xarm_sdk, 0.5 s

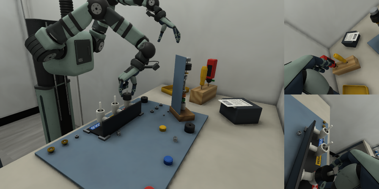R 452 -187 107, 1 1 -100, -75 -66 -1, 20, tips 12 17 104, 12 62 105, 5 37 54, -8 35 49. L 571 116 318, 0 0 -100, -100 0 0, 81, tips 13 10 103, 18 -89 104, 3 -89 105, -11 -90 102. Base. Camera 691 -817 352, -25 91 -34, 96 27 2
right.set_servo_cartesian([452.2, -186.7, 107.1, -179.5, 0.0, -48.5])
right.set_gripper_position(207)
right.move_thumb(12.0, 17.3, 104.2)
right.move_index(12.3, 61.7, 105.1)
right.move_middle(5.3, 37.4, 54.3)
right.move_ring(-8.1, 35.2, 48.7)
left.set_servo_cartesian([570.9, 115.5, 318.3, 179.9, 0.0, -90.0])
left.set_gripper_position(850)
left.move_thumb(12.6, 10.3, 103.3)
left.move_index(17.8, -89.0, 104.3)
left.move_middle(3.3, -89.5, 105.3)
left.move_ring(-10.6, -90.1, 102.1)
base.move(0.0, 0.0, 0.0)

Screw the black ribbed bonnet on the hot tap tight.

right.set_servo_cartesian([452.0, -186.4, 107.4, -179.5, 0.7, -58.1])
right.set_gripper_position(53)
right.move_thumb(13.2, 23.7, 103.3)
right.move_index(12.7, 54.3, 103.6)
right.move_middle(5.4, 37.2, 54.7)
right.move_ring(-8.0, 34.8, 49.4)
left.set_servo_cartesian([570.7, 115.3, 318.5, 179.9, -0.1, -90.0])
